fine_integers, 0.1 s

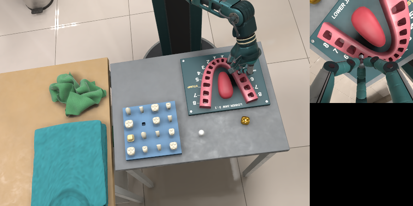R 332 243 92, 0 0 -100, -91 -42 0, 9, tips 0 -12 152, 11 7 152, -10 6 152. Base. Camera 868 64 1110, -36 -13 -92, -3 99 -12
33235,24320,9203,-26470,16904,52,855,0,-1241,15186,1147,662,15198,-1045,603,15205,0,0,0

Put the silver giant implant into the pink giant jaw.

33265,24438,8895,-26395,17019,298,0,0,-248,14650,-176,-94,14388,266,-145,14396,0,0,4
